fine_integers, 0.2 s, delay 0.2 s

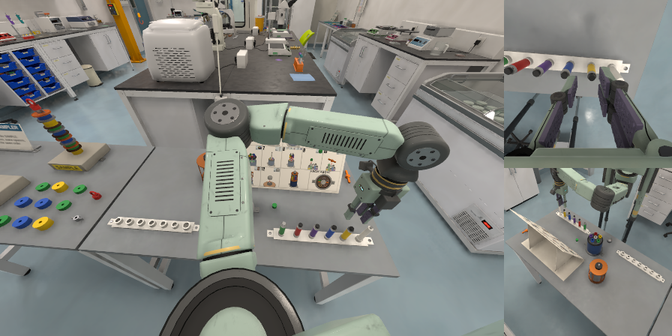R 403 -372 144, 0 1 -100, -24 -97 -1, 30. Base. Camera 235 -20 581, 68 -17 -71, -24 -97 0
40253,-37218,14440,-31108,3833,31,3020,0,0,0

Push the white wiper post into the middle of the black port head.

37198,-42503,12666,-31045,4924,29,3021,-9,15,0
